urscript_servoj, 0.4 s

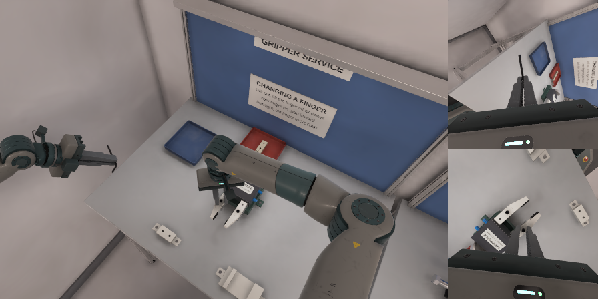R joints 80 27 -92 99 -100 85 -128, 599 -95 75, 0 1 -100, -36 93 1, 17. L joints 34 60 -36 115 72 -56 -95, 630 278 135, 50 -50 -71, 50 -50 71, 5. Torso joints 781. Base. Camera 215 -200 906, 57 14 -81, 22 -97 -1
servoj([1.4015, 0.4710, -1.6041, 1.7267, -1.7382, 1.4816, -2.2401]) # right
rq_move(222) # right
servoj([0.5936, 1.0480, -0.6293, 2.0136, 1.2537, -0.9848, -1.6607]) # left
rq_move(246) # left
set_torso([0.781])
set_base([0.000, 0.000, 0.0000])

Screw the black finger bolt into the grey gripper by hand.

servoj([1.4229, 0.4695, -1.6348, 1.7297, -1.7287, 1.4591, -2.6246]) # right
rq_move(255) # right
rq_move(255) # left
set_base([0.000, 0.000, 0.0002])
